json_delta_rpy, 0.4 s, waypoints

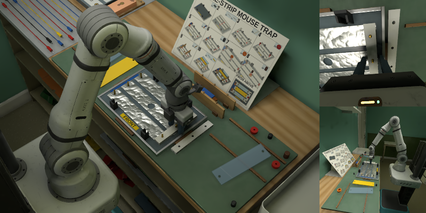R 443 -52 44, 0 0 -100, 3 -100 0, 38. Base. Camera -121 -663 1181, 39 49 -78, 77 -63 -1

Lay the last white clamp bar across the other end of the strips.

{"arm": {"position": {"x": 3.1, "y": -2.5, "z": 16.0}}, "base": {"forward": 0.5, "left": 0.0, "turn_left": 0.0}}
